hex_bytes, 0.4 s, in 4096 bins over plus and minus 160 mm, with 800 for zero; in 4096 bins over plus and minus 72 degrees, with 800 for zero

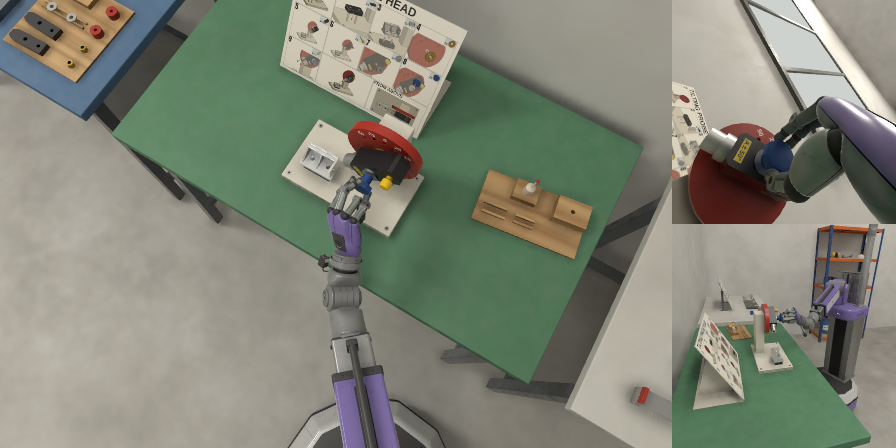R 38 986 353, 52 1 86, -49 -82 30, 34, tips 14 22 122, 24 70 123, 6 71 123, -8 30 73, -17 31 65. Base. Camera 1201, -1 96 27, 100 1 0

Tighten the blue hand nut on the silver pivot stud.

7EF7FF808800807D05CCA80A8187F38008008007FD7F47F38037F07CA8017EF7CB800800800
